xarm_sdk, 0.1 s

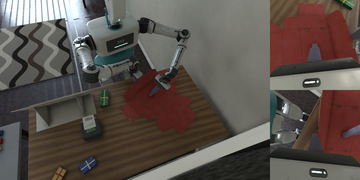R 292 41 65, -6 14 -99, 97 22 -3, 0. L 446 101 20, -4 -55 -83, -95 -25 21, 0. Base. Camera 876 -334 1042, -44 29 -85, 50 87 3
right.set_servo_cartesian([292.0, 40.8, 65.5, -178.1, -8.7, 102.5])
right.set_gripper_position(0)
left.set_servo_cartesian([445.8, 101.3, 19.7, 166.1, -30.9, -68.2])
left.set_gripper_position(0)
base.move(0.0, 0.0, 0.0)

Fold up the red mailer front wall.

right.set_servo_cartesian([312.6, 45.2, 71.3, -180.0, -12.3, 88.9])
left.set_servo_cartesian([438.9, 101.1, 9.5, 164.8, -30.0, -68.0])
base.move(0.1, -0.1, 0.0)
